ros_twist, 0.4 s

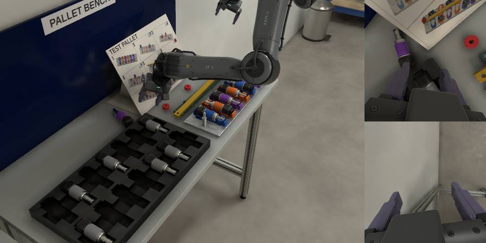R 229 -515 149, 25 -35 -90, -93 19 -33, 94. L 446 250 112, 42 -14 -90, -88 -32 -36, 58. Base. Camera 87 1380 948, 15 -77 -63, -98 -20 0

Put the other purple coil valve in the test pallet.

right_twist: {linear: {x: 0.000, y: 0.000, z: 0.000}, angular: {x: 0.00, y: 0.00, z: 0.00}}
right_gripper: {position: 0.094}
left_twist: {linear: {x: 0.162, y: 0.066, z: -0.046}, angular: {x: -0.81, y: 0.29, z: 0.91}}
left_gripper: {position: 0.058}
cmd_vel: {linear: {x: 0.000, y: 0.000}, angular: {z: 0.000}}
